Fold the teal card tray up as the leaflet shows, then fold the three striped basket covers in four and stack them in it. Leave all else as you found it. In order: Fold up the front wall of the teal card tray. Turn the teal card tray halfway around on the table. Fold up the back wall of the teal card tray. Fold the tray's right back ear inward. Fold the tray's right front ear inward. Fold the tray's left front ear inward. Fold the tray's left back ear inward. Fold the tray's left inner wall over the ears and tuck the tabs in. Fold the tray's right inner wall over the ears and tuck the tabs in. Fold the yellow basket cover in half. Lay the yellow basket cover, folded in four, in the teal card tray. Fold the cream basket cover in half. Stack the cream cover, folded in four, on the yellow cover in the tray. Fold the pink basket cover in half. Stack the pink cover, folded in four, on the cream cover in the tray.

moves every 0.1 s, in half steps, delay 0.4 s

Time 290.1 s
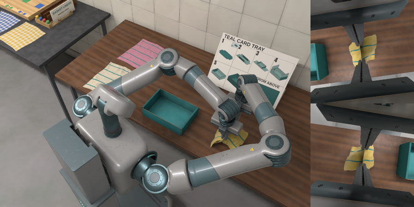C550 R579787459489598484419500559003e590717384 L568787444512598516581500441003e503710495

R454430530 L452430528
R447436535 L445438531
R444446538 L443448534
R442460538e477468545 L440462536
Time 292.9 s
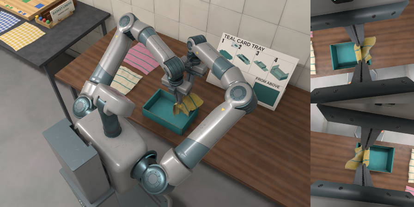C550 R527761494489598484419500559003e566696426 L515760479511598515581500441003e460692538

hold
hold
hold
hold
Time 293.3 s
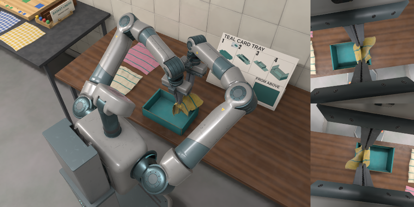C550 R527761494489598484419500559003e566696426 L515760479511598515581500441003e460692538

R500498498 L501498494
R503498494 L501498492 B500502501
R508498491 L506498489500502500500 B500504502
R510498490 L508500487 B500505503
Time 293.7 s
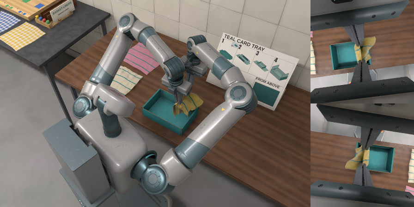C550 R527761494489598484419500559003e566696426 L515760479511598515581500441003e460692538

R513498486500502500500 L511500484 B500506503
R518498481 L516500479500502500500 B500507504
R521498477 L519500475 B500509504
R523498476500502498500 L520500471500502500500 B500510505
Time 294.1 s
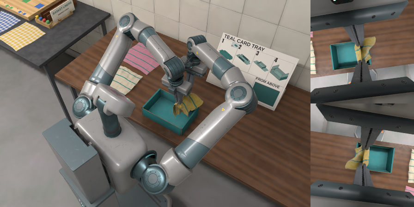C550 R526761494489598484419500559003e566696426 L515760479511598516581500441003e459692538

R526498472 L522498470500502500500 B500511505
R526498470500504498500 L524498468 B500512506
R531498467 L529498465498504500500 B500513506
R533498465502504500500 L529500463498504500500 B500513507
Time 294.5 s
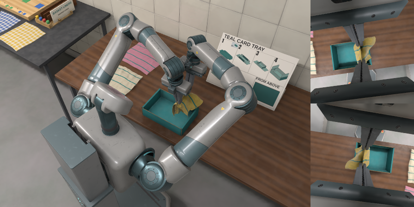C550 R526761495488598484419500559003e566697427 L515760479511598516581500441003e459692538

R536498462500504500500 L532500461498504500500 B500514508
R536498460500504500500 L532500457500504500500 B500515508
R536498458500504498500 L535500456500504500500 B500516508
R539498456500504498500 L535500454500504500500e538498460 B500516508
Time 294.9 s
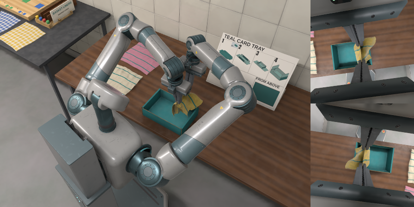C550 R526761495489598484419500559003e565697427 L515760480511598516581500441003e459691538

R539498456500504498500 L537498454498504500500 B499517508
R541498455500504500500e522504449 L537498454498504500500 B499517508
R539498454500504500500 L537500454498506500500 B500517509
R539498454500504500500 L535500452 B500517509
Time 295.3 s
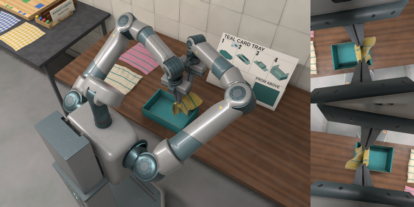C550 R526761495488598484419500559003e565698427 L515760480511598516581500441003e458692538

R541498455500504498500 L537500454500504498500 B500517508
R541498455500504498500 L537500454500504498500 B500517508
R539496456500504498500 L535498454 B500516508
R536498458500504500500 L535500456498504500500 B500516508
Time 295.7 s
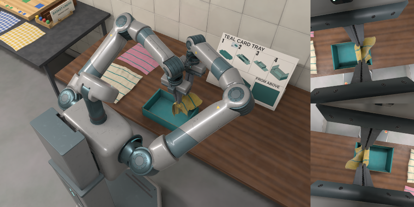C550 R526761495488598485419500559003e564698426 L514760480511598516581500441003e456691536

R536498460500504500500 L534498458498504500500 B500515508
R536498460500504500500 L532500459498506500500 B500515508
R534498462500504498500 L530500461 B500514507
R531498465 L527500462500504500500 B500513506
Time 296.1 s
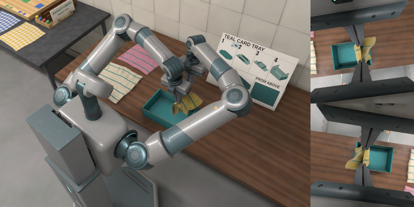C550 R526761495489598485419500559003e562700426 L514760480511598516581500441003e454692535

R529498467500502498500 L527498464 B500512506
R528498469500502500500e508504467 L525498466500504500500 B500511506
R526498472500504500500 L522498470 B500510505
R521498477 L519500473 B500509505
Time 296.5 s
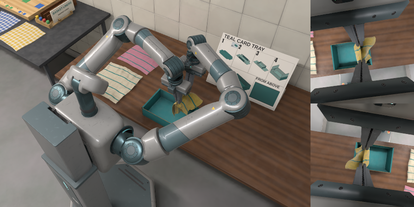C550 R526761495488598485419499559003e561702425 L515760480511598515581500441003e452693534

R518498479 L517500477 B500508504
R515498485 L514500480500502498500 B500507503
R513496486500502498500 L509500483 B500505502
R508496489 L507498487 B500503502
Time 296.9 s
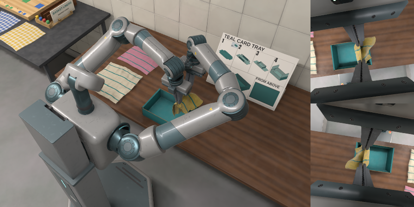C550 R526761495488598485419500559003e559703425 L515760480511598516581500441003e451693532

R505496493 L504498491 B500502501
L501500492
L499500496
hold
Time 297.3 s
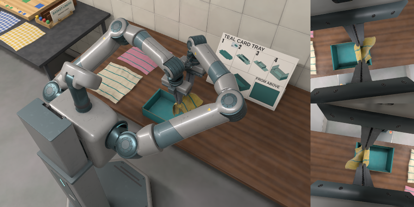C550 R526761495488598484419500559003e558704424 L515760480512598516581500441003e450694531

hold
R496498499 L496498499500500500500
hold
R496500499 L496502499
R496512501 L496514501
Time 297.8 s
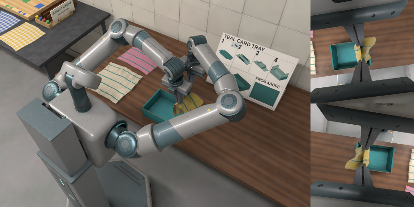C550 R527761494489598485419500559003e557704424 L515760479512598516581500441003e450694530

R493526505 L493528503
R491538504 L491538504
R491544506 L491544504498500500500
R489548504 L489548502
R489550504 L489550502
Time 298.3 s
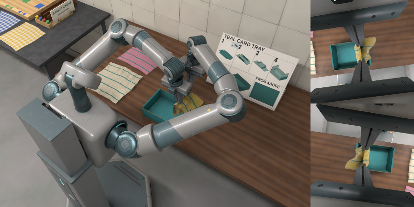C550 R526761494489598485419500559003e557704424 L515761479512598516581500441003e450694531

R491554504 L489554502
R491556504 L491556504
R491552506499500496500 L489554506496500497500
R486548510495500493500e498508534 L484548509493500493500
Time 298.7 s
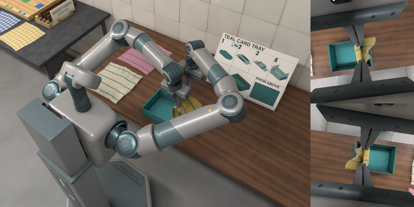C550 R525769495489598485419500559003e559707425 L514769480512598516581500441003e451698533

R474540518490500486500 L472540517490500488500
R463536526487500481500 L463534526487500483500e462516572
R458532531486500479500 L458532529485500481500
R458532531486500479500 L458532529484500479500
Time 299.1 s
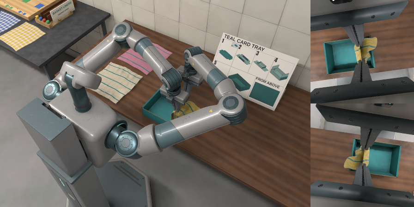C550 R524779496489598484419501559003e560712427 L513778481512598515581499441003e452703536

R460532529486500479500 L458534527484500479500
R463534526486500479500 L461534525483500481500
R465534526486500479500 L463532524483502481500
R465532524486500479500 L465532522483502481500
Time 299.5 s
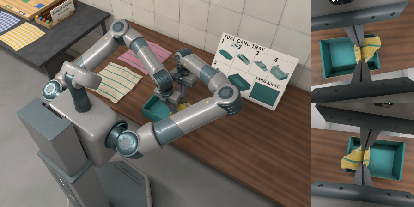C550 R519786499499597477420513559003e557709439 L508785485521597509580488442003e446705547

R467532522486500479500 L466532520486500479500
R470532521485500481500 L468534518485500481500
R470532521487500481500 L470532519487500481500
R472532519489500484500 L470532519487500483500
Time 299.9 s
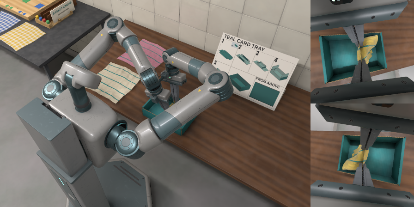C550 R513792504511594469423528557003e550708456 L502792489533594500578472443003e437711561

R472530519489500484500 L470530517488500486500
R474528520490500486500 L470528517488500486500
R474526518490500486500 L473526515490500488500e449552543
R477522516494498489500 L475524514492500490500
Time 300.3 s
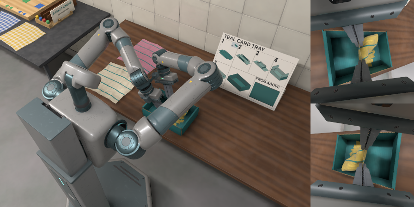C550 R507798508521589460427542554003e542710471 L497797493544589492573459446003e429720572

R484514509 L482514509495500493500
R493504505499500496500
R498500500
R500498498500500500500
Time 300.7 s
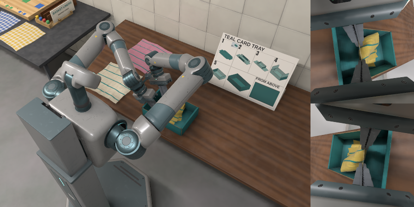C550 R503803511528585455431550551003e534713483 L492802496551585487570450449003e420730580

hold
R500498500500500500514 L500498498500500500514
R502496498 L501496496
R503494496500500500500 L503494496
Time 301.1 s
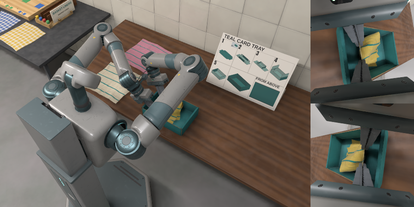C550 R501805513532582453433555550003e530714487 L490805498555582484568445451003e417734583

R505492495 L505492495
R503490496 L503490494
R500484502 L496484497
R495476507 L488476500
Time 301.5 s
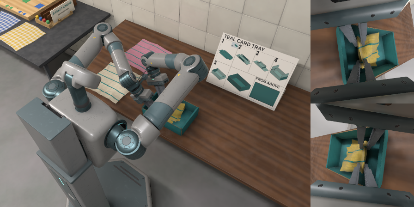C550 R501805513532582453433555550017e530714487 L490805498555582484568445451017e417734583

R487462516e480476507 L477464504
R481450525502500502507e479472506 L468450508502500502507
R476436530508500510500 L462438509508500512500
R475428534515500519523 L458430508515502519522
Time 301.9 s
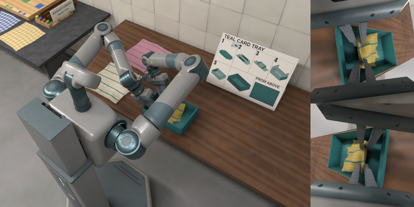C550 R502804513532582453432555550017e531713486 L490804497555582484568445451017e417733582

R473424536521500528500 L455424512521500528500e489372461
R472424542524500533500 L452424516524500533500e488372453
R467428545526500535500 L450426519526500535500
R465434544526500533500 L449434523526500535500
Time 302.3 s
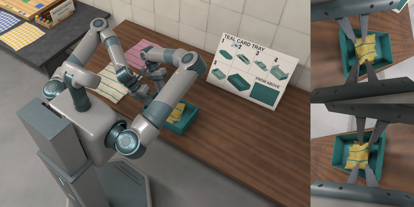C550 R499796517530583454432553550024e528709486 L485796499553583485569447450024e413724583

R466446542525500531500 L452446526524500533500
R471456537522500526500 L461458523519500528500
R481474523513500519500 L475474516513500519500
L486488508
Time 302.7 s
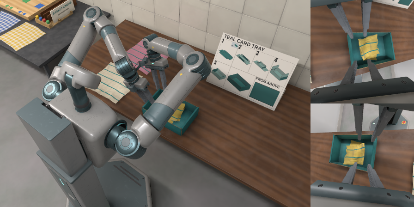C550 R494783524514593466424532556040e532704479 L478783501538593497576467444040e411703575

R495496503
hold
hold
hold
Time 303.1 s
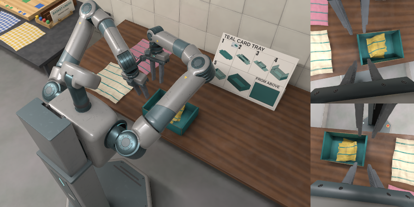C550 R489776530500597477420513559040e536704474 L471775505522597508580486441040e411692569

hold
R501500496 L500500498
hold
hold
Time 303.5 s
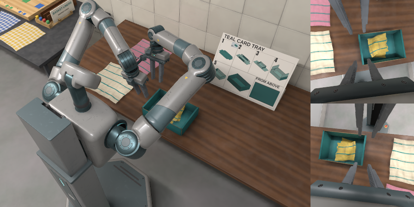C550 R489775531497598478420511559040e536704474 L470775506520598509580489441040e411692568

R498500498
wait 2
R501498496502500500472 L496498501500502500506
R514498480504500501500 L481496515501510504500
R529498463510500502500 L465492532503520507500
R542498447512500502500 L451490546502528509500
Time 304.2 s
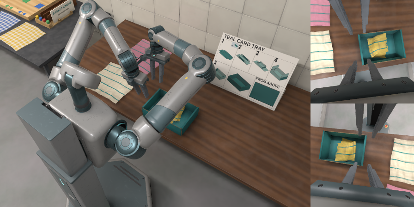C550 R489775531497598478420511559040e537704474 L470775506520598509580489441040e411692568

R548498438516500503500 L445488553502532509500
R552498430516498501500 L441490556504534511500
R551500424516498501488 L438490560504536513500
R552504416514500501500e552510388 L435490563506538513500
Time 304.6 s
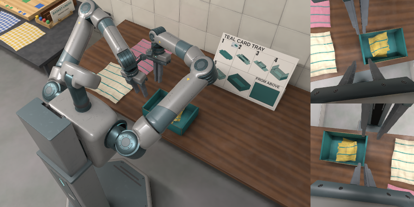C550 R491775528497598481420509559012e539704470 L468774508519598509577491437046e409693570

R554510408511500498500 L433490567504538513500
R555520402509500496500 L430492570506540513500
R551530402507500495500 L428496572504542513500
R543540412505500495500 L429498574504544513500e407540529
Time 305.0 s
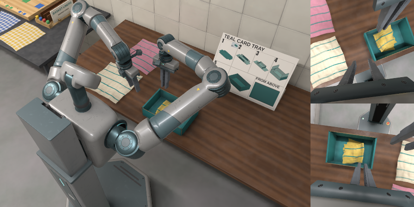C550 R500775517496599491419502559012e550705453 L458773518515599507563496423046e396697578

R534546427505500495500 L429498574502546511500
R524554448503500494500 L427500576502546509500
R517562464 L427500576501546506500
R510570479e512534490 L429502576501546504500
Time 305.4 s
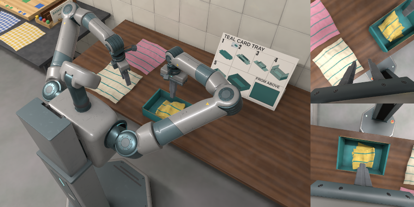C550 R510778501497600497419499559000e558708432 L446772530509599506543502410046e381704585

R506572489 L431504577499548504500
R501550492 L431504575499548504500
R499526496 L431504573499546504500
L434506571499544504500
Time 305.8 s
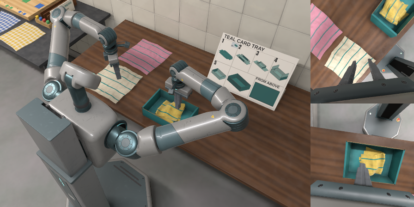C550 R515788490500600500419500559000e562715420 L434772543505600505516504401046e362712589

L436506569499542504500
L440508568501542504500e430534485
L441510564501540504500
L446510561501538504500
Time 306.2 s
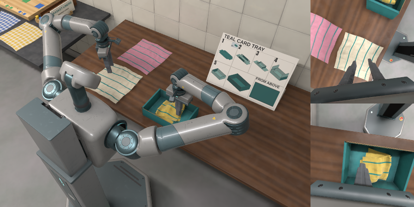C550 R516798489500600500419500559000e564720420 L422773556504600502488503401046e344722590

L447510557499536504500
L451510554499534504500
L456508549499532504500
L471506533502522502500
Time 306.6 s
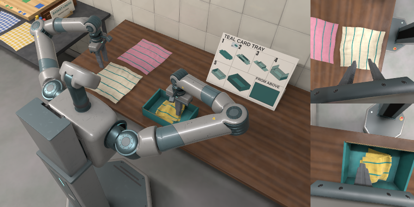C550 R516798489500600500419500559000e564720420 L411774568503600501464502407046e330729587

L485502515
hold
hold
hold
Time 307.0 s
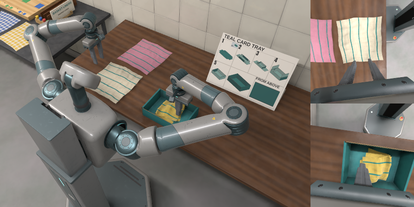C550 R516798489500600500419500559000e564720420 L403776578501600499445500417046e322734584

hold
hold
L500496498
hold
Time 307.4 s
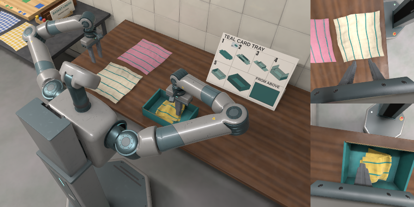C550 R516798489500600500419500559000e564720420 L401777580500600500441500419046e320735584

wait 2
R498516502 L500498498
R497534504
R498546502
R498542502
R498534498
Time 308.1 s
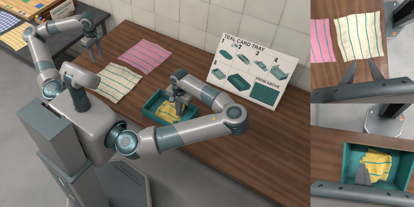C550 R516798489500600500419500559000e564720420 L401776580500600500441500419046e320735584

R500526498
R500520498
R498514498
R495508495
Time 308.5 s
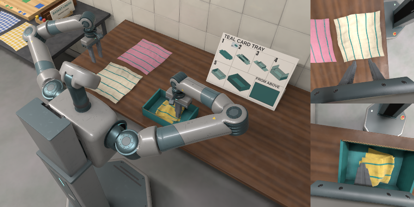C550 R515804490500600499419500559000e564724422 L401776580500600500441500419046e320735584

R492504490
R488504486
R483504481
R482504478e500496498
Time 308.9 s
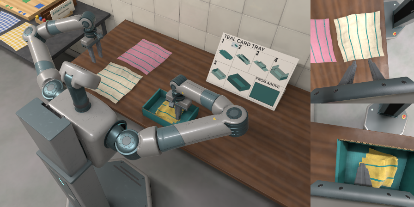C550 R515808490500600500419500559000e565726423 L401776580500600500441500419046e320735584

R480504476
R482504476
R482504478
R483504481
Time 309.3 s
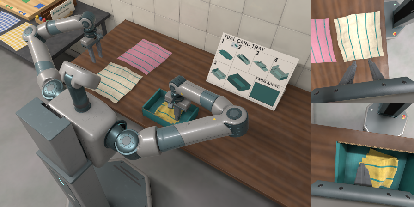C550 R514808488500600500419500559000e565726422 L401776580500600500441500419046e320735584

R485504481
hold
hold
hold
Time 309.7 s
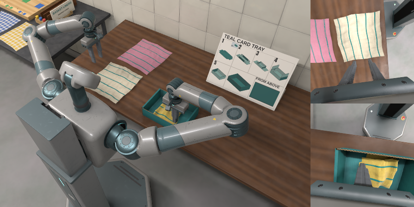C550 R511808485500600500420500559000e565725421 L401776580500600500441500419046e320734584

hold
R499500494
R499492496
R499474496
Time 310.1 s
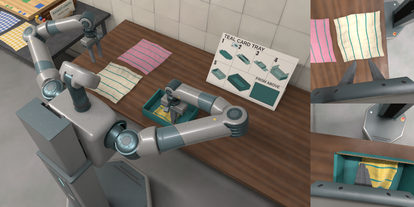C550 R509808483500600500420500559000e565725421 L401776580500600500441500419046e320734584

R500456500500500500520
R501438504
R502430509500500500540e489458496
R501422516500500500526
R496418524
R488418532500506500500
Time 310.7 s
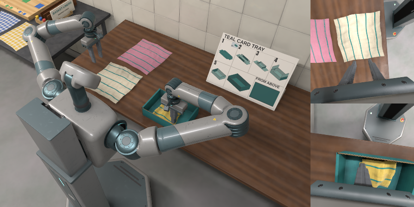C550 R509805483500600500419500559000e564724420 L401776580500600500441500419046e320734584

R481422537500510500500
R474430542500514500500
R472442542500512500500
R480462531500508500500e481466535
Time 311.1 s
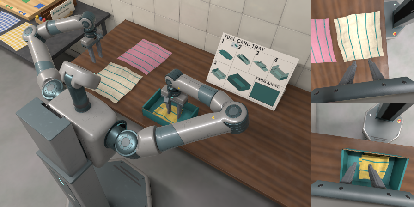C550 R510794485500600500420500559046e562716420 L401776580500600500441500419046e320735584

Re491482517
L501498496
hold
hold
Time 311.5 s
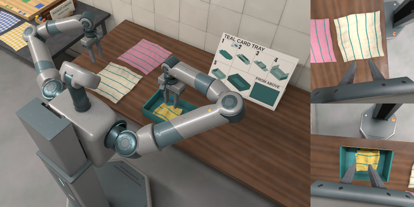C550 R506781492500600500423500564046e559708427 L401776580500600500441500419046e320735584

hold
hold
R484498511500510500500 L500504498
R467498524500520500500 L500510498
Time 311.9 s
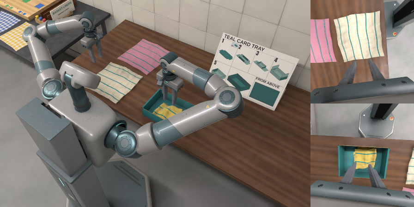C550 R504778495500600500425500566046e557705429 L401776580500600500441500419046e320734584

R455500536500528500500 L498514498
R450500539500530500500 L496516497
R447500543502532500500 L498518498
R445498543502534500500 L499520496
R443500546502536500500e459470568 L498520498
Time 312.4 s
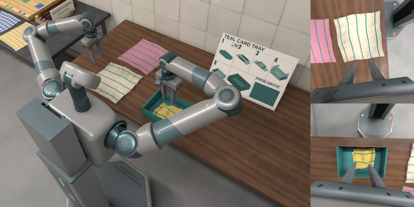C550 R502778497500600500428500569046e556704432 L401777580500600500441500419046e320735584

R442500548500538500500 L498520498
R440500550500540500500 L498520498
R440500550502540500500 L499522496
R438500549502540500500 L501522496
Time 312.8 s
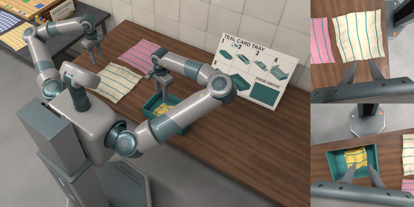C550 R494778503500600500440500580046e551700444 L401780580500600500441500419046e320736584

R437502551502542500500 L501524496
R437502551502542500500 L500524498
R437502553502544500500 L498524498
R439502552502544500500 L499524496
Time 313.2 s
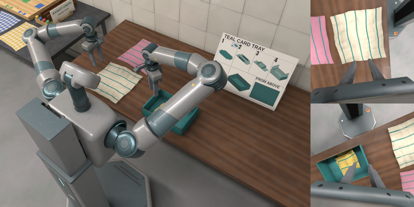C550 R484778512501600499461501592046e543695456 L401784580500600500441500419046e319738583

R437506551500544500500 L501522496
R437510553500542500500 L501524496e494506499
R434516557502542500500 L500524498e496504499
R436522557502542500500 L498524498
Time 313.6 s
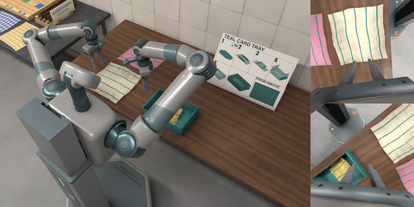C550 R472779523501600500488500599046e533691467 L401789580500600500441500419046e318740583

R439530556502542500500 L499522496
R442536550502540500500 L499522496
R446540547502538500500 L500520498
R454542538502536500500e433504540 L500520498
